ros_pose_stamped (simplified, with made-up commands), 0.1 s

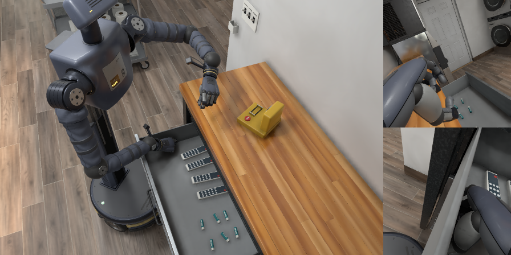R 262 95 712, -24 22 -95, 69 72 0, 31, tips 16 15 110, 16 78 110, 6 44 74, -10 40 66, -21 39 59. L 473 59 1158, -3 -59 -81, -47 72 -51, 16, tips 18 -25 106, 17 -69 107, 6 -43 74, -10 -41 66, -22 -39 59. Camera 796 -755 2108, -26 58 -78, 91 41 0
right_pose: {position: {x: 0.2622, y: 0.0953, z: 0.7119}, orientation: {x: -0.369, y: -0.915, z: -0.061, w: 0.153}}
right_gripper: {position: 0.0311}
right_thumb: {thumb_x: 0.0155, thumb_y: 0.0148, thumb_z: 0.1095}
right_index: {index_x: 0.0159, index_y: 0.0781, index_z: 0.1104}
right_middle: {middle_x: 0.0061, middle_y: 0.0437, middle_z: 0.0740}
right_ring: {ring_x: -0.0103, ring_y: 0.0399, ring_z: 0.0657}
right_little: {little_x: -0.0214, little_y: 0.0391, little_z: 0.0594}
left_pose: {position: {x: 0.4726, y: 0.0592, z: 1.1577}, orientation: {x: 0.224, y: -0.924, z: 0.296, w: 0.089}}
left_gripper: {position: 0.0160}
left_thumb: {thumb_x: 0.0176, thumb_y: -0.0249, thumb_z: 0.1062}
left_index: {index_x: 0.0170, index_y: -0.0688, index_z: 0.1075}
left_middle: {middle_x: 0.0062, middle_y: -0.0432, middle_z: 0.0741}
left_ring: {ring_x: -0.0098, ring_y: -0.0407, ring_z: 0.0658}
left_little: {little_x: -0.0217, little_y: -0.0390, little_z: 0.0593}

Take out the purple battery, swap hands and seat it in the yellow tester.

right_pose: {position: {x: 0.2616, y: 0.0951, z: 0.7092}, orientation: {x: -0.369, y: -0.915, z: -0.061, w: 0.153}}
right_gripper: {position: 0.0285}
right_thumb: {thumb_x: 0.0158, thumb_y: 0.0156, thumb_z: 0.1079}
right_index: {index_x: 0.0163, index_y: 0.0771, index_z: 0.1076}
right_middle: {middle_x: 0.0055, middle_y: 0.0437, middle_z: 0.0744}
right_ring: {ring_x: -0.0105, ring_y: 0.0406, ring_z: 0.0650}
right_little: {little_x: -0.0210, little_y: 0.0391, little_z: 0.0594}
left_pose: {position: {x: 0.4729, y: 0.0594, z: 1.1575}, orientation: {x: 0.225, y: -0.924, z: 0.296, w: 0.090}}
left_gripper: {position: 0.0161}
left_thumb: {thumb_x: 0.0175, thumb_y: -0.0248, thumb_z: 0.1062}
left_index: {index_x: 0.0176, index_y: -0.0690, index_z: 0.1074}
left_middle: {middle_x: 0.0062, middle_y: -0.0432, middle_z: 0.0743}
left_ring: {ring_x: -0.0098, ring_y: -0.0408, ring_z: 0.0651}
left_little: {little_x: -0.0214, little_y: -0.0391, little_z: 0.0587}
